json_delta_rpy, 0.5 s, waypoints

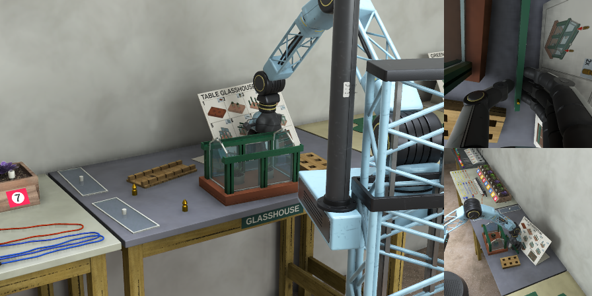R 790 197 29, 7 4 -100, 87 49 8, 14, tips 0 -20 176, 30 18 178, 0 17 179, -30 18 178. Base. Camera -1418 648 792, 94 -13 -31, -14 -99 -1

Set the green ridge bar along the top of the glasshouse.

{"arm": {"grip": 0.00, "thumb": {"thumb_x": 0.0, "thumb_y": 10.9, "thumb_z": -2.3}, "index": {"index_x": 0.0, "index_y": -7.0, "index_z": -0.5}, "middle": {"middle_x": 0.0, "middle_y": -8.1, "middle_z": -1.2}, "ring": {"ring_x": 0.0, "ring_y": -6.7, "ring_z": -0.7}}}
